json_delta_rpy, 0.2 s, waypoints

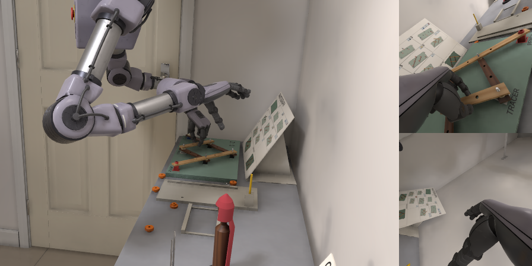R 351 -149 346, 70 8 -71, 60 48 64, 96, tips 15 -12 123, 26 105 124, 5 106 125, -16 106 122, -40 102 103. L 413 385 52, 1 0 -100, -60 80 -1, 7, tips 14 -31 124, 22 -61 125, 5 -45 63, -12 -43 56, -28 -40 51. Base. Camera -98 -1350 690, 27 91 -31, 96 -27 6

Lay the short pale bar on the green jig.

{"right": {"position": {"x": -0.1, "y": 0.0, "z": 0.0}, "index": {"index_x": 0.0, "index_y": -0.1, "index_z": 0.0}, "middle": {"middle_x": 0.0, "middle_y": -0.1, "middle_z": 0.0}, "ring": {"ring_x": 0.0, "ring_y": -0.1, "ring_z": 0.0}}, "left": {"position": {"x": 0.2, "y": 0.3, "z": -3.0}, "rotation": {"roll": 0.1, "pitch": 0.0, "yaw": 0.0}, "grip": 0.00, "thumb": {"thumb_x": 4.3, "thumb_y": -19.9, "thumb_z": -6.4}, "index": {"index_x": -1.8, "index_y": 18.4, "index_z": -7.6}, "middle": {"middle_x": 0.0, "middle_y": 0.0, "middle_z": -0.1}, "ring": {"ring_x": 0.1, "ring_y": -0.1, "ring_z": 0.0}, "little": {"little_x": 0.2, "little_y": -0.1, "little_z": 0.0}}, "base": {"forward": 0.0, "left": -0.2, "turn_left": 0.0}}
